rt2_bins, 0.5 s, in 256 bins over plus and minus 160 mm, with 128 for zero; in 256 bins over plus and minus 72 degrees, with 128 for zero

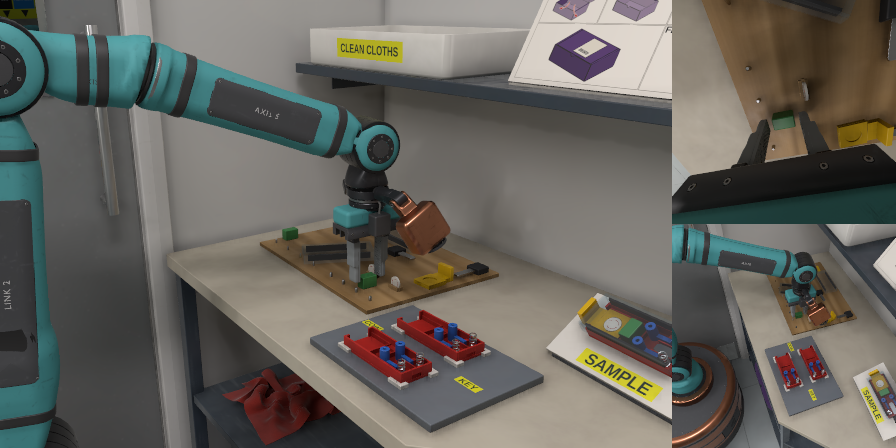R 622 -92 37, 0 0 -100, 100 -4 0, 42. Camera -48 -973 482, 54 78 -31, 82 -57 -2

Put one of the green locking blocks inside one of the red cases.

0 128 128 127 128 127 128 198
